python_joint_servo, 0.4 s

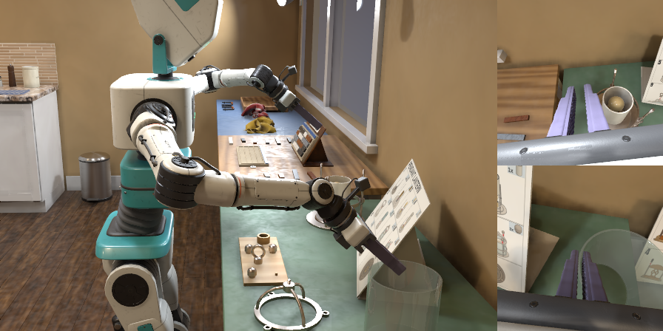R joints 55 76 -68 99 -128 37 38, 602 -448 145, 74 -1 -67, -1 -100 0, 8. L joints 99 66 -87 124 -125 74 65, 562 291 320, 76 6 -65, 7 -100 -1, 16. Torso joints 399. Base. Camera 182 -1510 682, 8 96 -27, 100 -8 1
right.servo_j([0.962, 1.326, -1.184, 1.721, -2.229, 0.651, 0.671])
right.gripper.move(0.008)
left.servo_j([1.720, 1.159, -1.513, 2.156, -2.189, 1.297, 1.135])
left.gripper.move(0.016)
torso.move(0.399)
base.move(0.000, 0.000, 0.000)

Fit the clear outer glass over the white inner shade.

right.servo_j([1.006, 1.349, -1.152, 1.758, -2.172, 0.719, 0.631])
right.gripper.move(0.000)
left.servo_j([1.712, 1.226, -1.502, 2.146, -2.167, 1.253, 1.069])
